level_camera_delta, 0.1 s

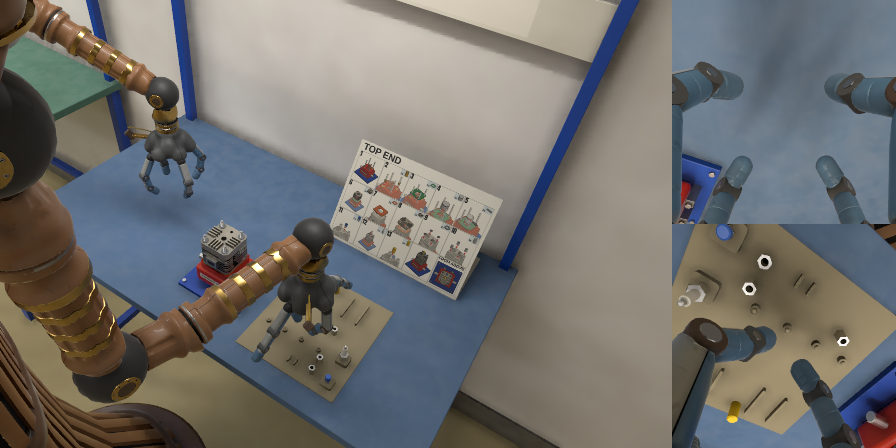R 18 1011 710, -1 100 0, -73 -1 69, 27, tips 0 -24 179, 146 0 158, 0 23 179, -146 0 157. L -373 993 1160, 0 100 0, -63 0 78, 101, tips 0 60 179, 61 0 179, 0 -60 179, -60 0 179. Base. Camera 1108, 6 69 72, 100 -9 0

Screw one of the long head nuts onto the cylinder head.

R530521468500479499501i499500500m500500500r500500500 L500500500500500500499t500500500i501500500m500500500r500500500 B500500500
